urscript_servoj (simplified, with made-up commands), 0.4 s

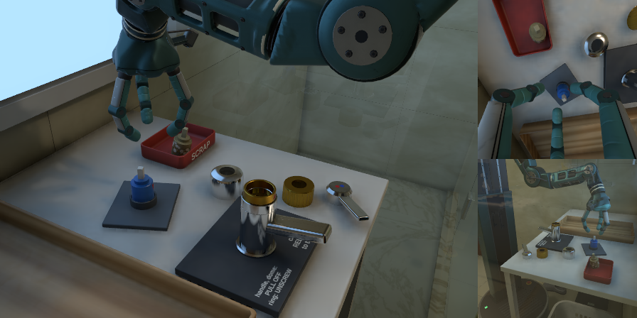R joints -24 26 77 -27 -72 -137, 553 158 128, 1 0 -100, -95 30 -1, 49, tips 0 -33 152, 29 17 153, -28 16 152. Torso joints 813. Base. Camera -2 442 434, 66 -55 -51, -63 -78 4
servoj([-0.4184, 0.4500, 1.3401, -0.4694, -1.2598, -2.3937])
rq_move(170)
set_thumb([0.000, -0.033, 0.152])
set_index([0.029, 0.017, 0.153])
set_middle([-0.028, 0.016, 0.152])
set_torso([0.813])
set_base([0.000, 0.000, 0.0000])

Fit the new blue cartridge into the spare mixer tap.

servoj([-0.5167, 0.4269, 1.2983, -0.5153, -1.2510, -2.2813])
set_index([0.028, 0.017, 0.153])
set_middle([-0.029, 0.017, 0.152])
